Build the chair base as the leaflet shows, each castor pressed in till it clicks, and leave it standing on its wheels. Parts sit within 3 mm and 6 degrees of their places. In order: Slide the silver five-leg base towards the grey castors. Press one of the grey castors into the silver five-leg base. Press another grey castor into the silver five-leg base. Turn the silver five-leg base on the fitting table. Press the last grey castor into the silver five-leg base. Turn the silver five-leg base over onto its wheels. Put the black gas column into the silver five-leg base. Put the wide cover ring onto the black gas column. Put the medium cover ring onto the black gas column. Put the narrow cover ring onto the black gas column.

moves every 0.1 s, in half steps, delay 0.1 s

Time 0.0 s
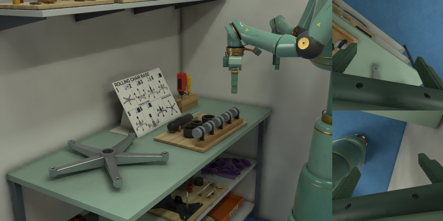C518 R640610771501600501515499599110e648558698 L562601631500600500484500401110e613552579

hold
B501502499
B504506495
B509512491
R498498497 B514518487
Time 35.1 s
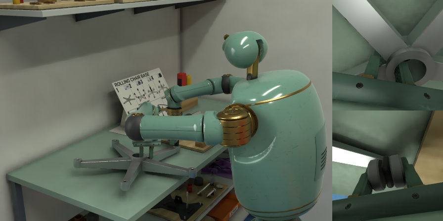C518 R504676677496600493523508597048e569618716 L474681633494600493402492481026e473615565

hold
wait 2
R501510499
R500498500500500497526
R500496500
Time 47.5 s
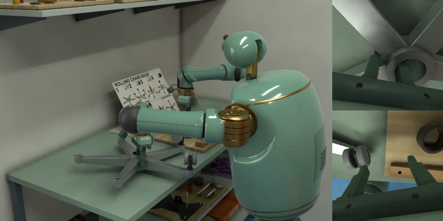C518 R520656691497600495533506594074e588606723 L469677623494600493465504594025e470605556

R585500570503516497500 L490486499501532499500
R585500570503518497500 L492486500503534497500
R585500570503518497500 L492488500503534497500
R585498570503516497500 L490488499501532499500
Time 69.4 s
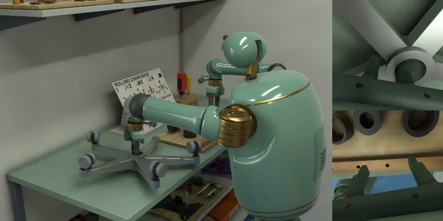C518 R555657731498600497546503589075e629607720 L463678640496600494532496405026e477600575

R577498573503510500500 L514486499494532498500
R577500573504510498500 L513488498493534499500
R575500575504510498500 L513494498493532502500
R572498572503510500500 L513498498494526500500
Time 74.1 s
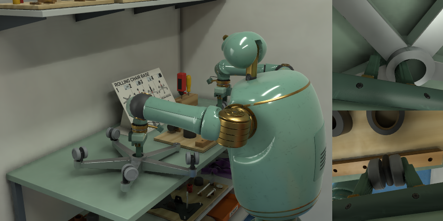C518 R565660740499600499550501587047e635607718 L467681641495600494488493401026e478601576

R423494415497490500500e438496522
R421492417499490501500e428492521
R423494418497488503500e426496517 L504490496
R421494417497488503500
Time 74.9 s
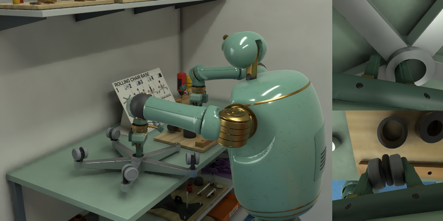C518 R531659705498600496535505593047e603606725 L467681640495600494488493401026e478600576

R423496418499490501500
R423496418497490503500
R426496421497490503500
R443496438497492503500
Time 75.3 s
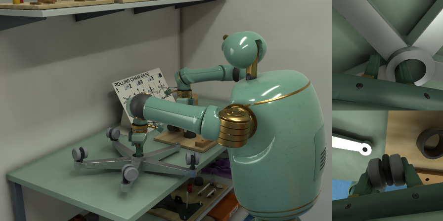C518 R516659690498600495529506596047e581606721 L467681640495600494488493401026e478600576

R462496458499494504500
R482496478
hold
R504496498500500500500 L503486497
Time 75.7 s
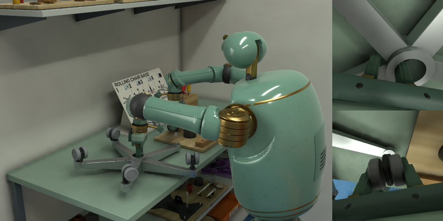C518 R505659678497600493523507597047e570606717 L467681640495600494488493401026e478601576

hold
hold
R504508498
R504520498
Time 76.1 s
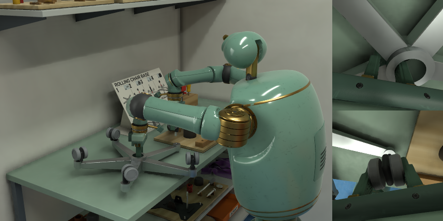C518 R505659678497600493523507597047e570605717 L467681640495600494488493401026e478601576

R507534498
R508542500
R507538498
R504526498
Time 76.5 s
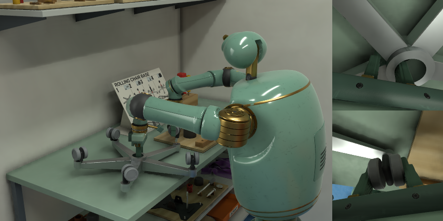C518 R506667678497600493523507597047e570610717 L467681640495600494488493401026e478601576

R500520497
R499516499
R499516499 L503486497497502500500
R496514499
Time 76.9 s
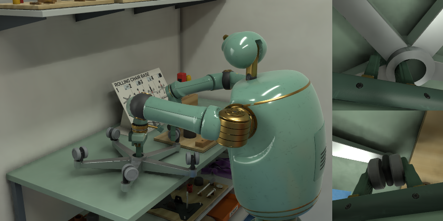C518 R505672678497600493523508597047e570613717 L467681640494600494488493401026e478600576

R499516499
R501518499
R504520498
R507520498
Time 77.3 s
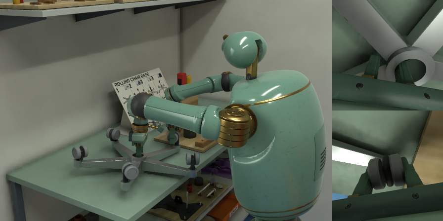C518 R504675678497600493523508597047e569615716 L467681640493599492488491401026e478600577

R507526498
R507528498
hold
hold
hold
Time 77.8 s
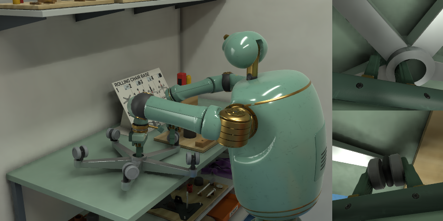C518 R504675678496600493523508597047e570616716 L467681640493599492488491401026e478600577

R506512500
R504500501500500497527
R503498500
R503496500
hold
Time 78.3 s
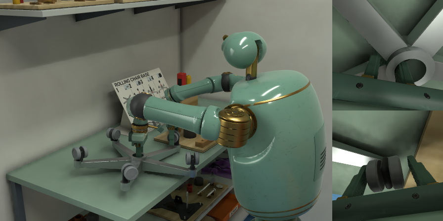C518 R504676678497600493523508597074e569615716 L467681640494600494487493401026e478600576

R503492500
R503478500
R506458500
R509428502
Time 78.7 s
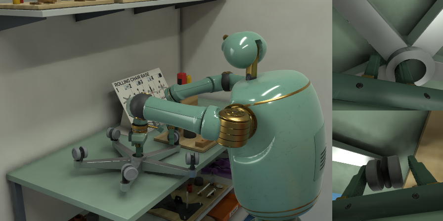C518 R504674678497600493523508597074e569614716 L467681640494600494487493401026e478600576

R519410503496502502489 L503484497
R543420500486504506500 L503476497
R568442496475506510489 L504464498
R582462495468508512500 L504444498497500500500
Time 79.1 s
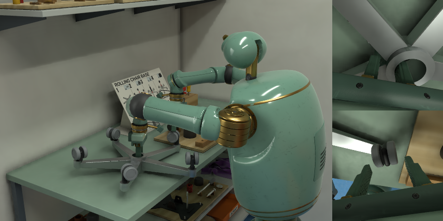C518 R508658679495599489524512596063e575606719 L467680640495600494487493401026e478600576

R585474492467510513497 L503426497499500499500
R580478491467510513500 L500410494509498492500
R572476489467508513500 L498402493519496485500
R551472484467508513500 L495400490523496483500
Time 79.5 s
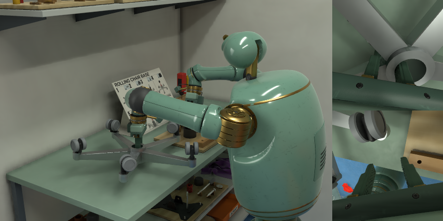C518 R523653678485594470528533590049e600608725 L467671640496600495487495401026e477594572

R531466480465510512500 L494400489522496482500
R509460478464510513500 L495402490522494482500
R489456477465508515497 L497402492522494482500
R466450472468508515500 L497406492522496482500
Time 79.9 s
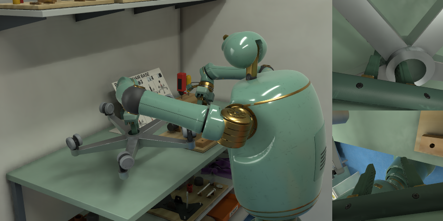C518 R531645674472580447529559575049e616609724 L465650639513598518491519402026e473589558

R447444469468510515497 L495410493522498482500
R431440466468510515500 L494414492523496480500
R420440464468510515500 L497416492523494480500
R414440464470510513500 L497416492522496482500
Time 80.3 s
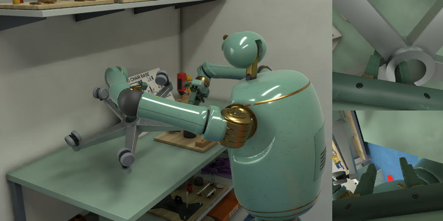C518 R523636669462565434527576559045e611610724 L465635638525591534496536407026e471589548

R410440466470508513497 L498418493522496482500
R412440467471508514500 L498420493523496480500e500504473
R410442466472510513500 L498424493521496479500e500506476
R410442466472510513500e424508486 L498428493521498479500e500506482
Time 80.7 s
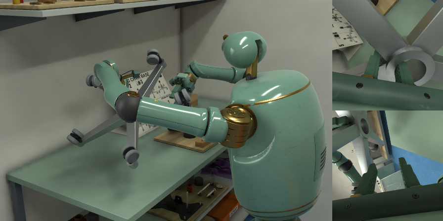C518 R501622661452543423522590537042e595613724 L463618638538575554507556418026e470591542

R415444470475508513500 L498434496523498480500e500510482
R435452477479508511500 L500438494523498480500e500514482
R458468481485506508497 L501446493520498480500e501518484
R480482490493504505497 L500450494521498479500e500520484
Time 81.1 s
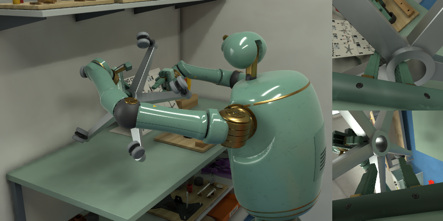C518 R483611654445525420516597519042e580615721 L463606637548556568518569430026e470595538

R497492495497502503497 L501456496523500477500e501524487
R503498500 L500466494520500478500e501530487
R503498500500500500500 L500470494520500478500e501532487
L501478496523500477500e502538486
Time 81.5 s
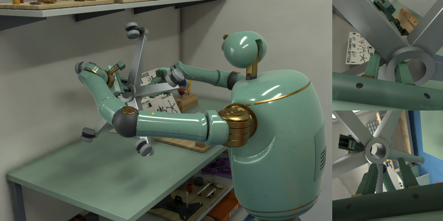C518 R480609653444521420515598515039e578616720 L462598637554534577531577444025e469601535

L502482494523500477500e501538490
L502490494520500478500e502542491
L501494493520500478500e504546493
L500502494521500476500e504550496
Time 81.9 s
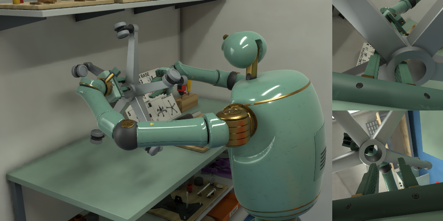C518 R480609653444521420515598515039e578616720 L461596637557510582544580460026e469611533

L500502494521502476500e507546498
L501504496517502481500
L503498497513502485500
L505496497508500488500e504522498
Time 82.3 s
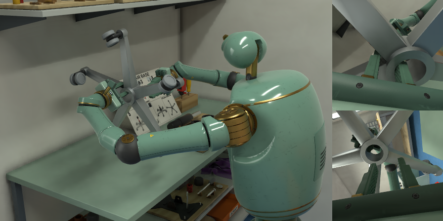C518 R480609653444521420515598515039e578616720 L460599636557487581555579473026e470621533

L505494497505500491500e504514498
L504492498502500494500e501506499
Le500500503
Le500500500
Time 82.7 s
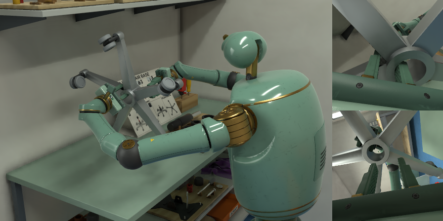C518 R480609653444521420515598515039e578616720 L460600636556481580559577477026e471625533

Le500500500
Le500500500
Le500500500
Le500500503
R497500489 Le500500500
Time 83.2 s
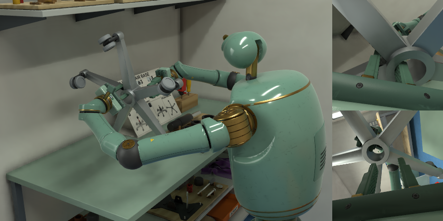C518 R480609653444521420515598515039e578616720 L460600636556481580559577477026e471625533

R489504477 Le500498500
R479508463 Le500500500
R473510455 Le500500500
R472510451 Le500500500
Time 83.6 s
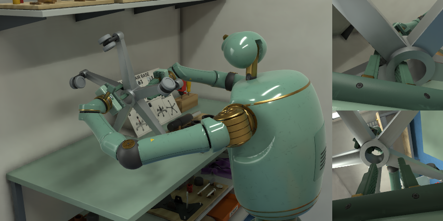C518 R477611649444521420515598515039e574616718 L460600636556481580559577477026e471625533

R470510449 Le500500500
R469510451 Le500500503
R470512452 Le500500500
R473510455 Le500498500
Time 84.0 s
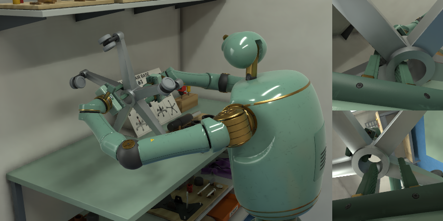C518 R470614639444521420515598515039e565616714 L460600636556481580559577477026e471625533

R478510459 Le500500500
R484504470 Le500498500
R490502481 Le500500500
Le500500500
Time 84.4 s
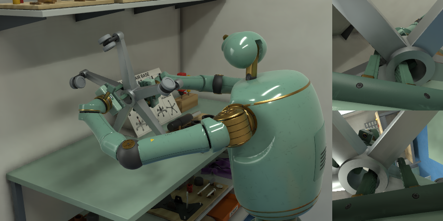C518 R464616631444521420515598515039e558616709 L460600636556481580559577477026e471625533

R503498497 Le500500500
Le500500500
R504496498501500501461 Le500500503
Le501500501
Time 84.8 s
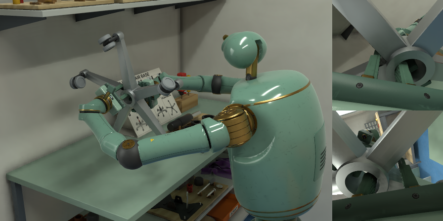C518 R463617630444521420515598515039e557616708 L460600636556481580559577477026e471625533

Le500500500
Le500498497
Le500498497
Le501498499
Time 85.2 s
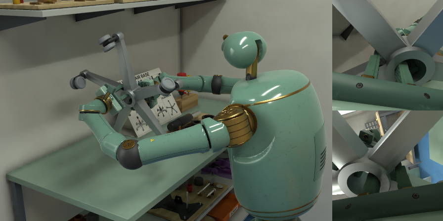C518 R463616630444521420514598515026e557616708 L460600636557481580559577476026e471625533

Le501498499
Le501498499
Le500500500
Le500500500
Le500500500
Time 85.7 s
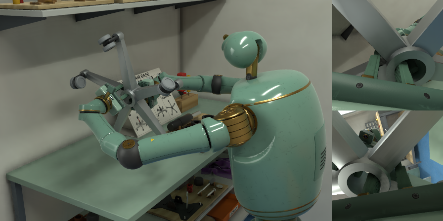C518 R463616630444521420514598515026e557616708 L460600636557481580559577476026e471625533

Le500498497
L506492500496500502500
hold
hold
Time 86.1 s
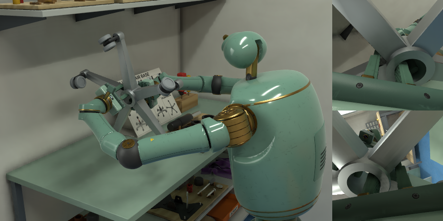C518 R463616630443520420514598514026e557617708 L460600636557482580559577476026e471625533

hold
hold
L506492500494500500500
hold
L504492498497500500500
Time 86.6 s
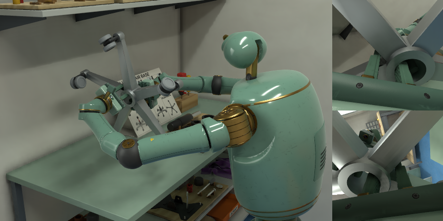C518 R463616630444519420514598514026e557617708 L460600636557482580559577475026e471624533

hold
hold
L504496498500500500515
hold
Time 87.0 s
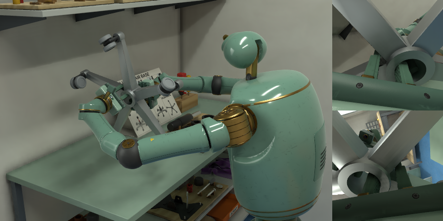C518 R463616630444520420514598514026e557617708 L460600636557482580559577476026e471624533

hold
hold
L503498497499500499500
L494498486503500497500
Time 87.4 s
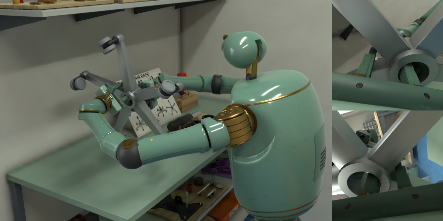C518 R463618630444522420515597517026e557616708 L460600636557482580558578476041e471625533

L483502471505498497500
L472506453503498497500
L464510441499500499503
L462514437
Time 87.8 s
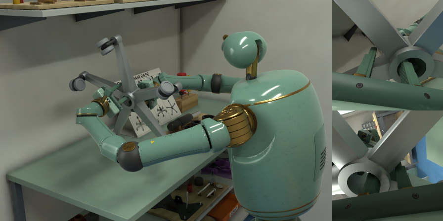C518 R463618629444524420516597518026e556615708 L457601631556478580560577479042e471626531

L465518434493498496506
R507482504499502501500 L473524431483494493500
R507482501505502497500 L480526429475490489511
R506484502511502494500 L488524433471490485500e517478427
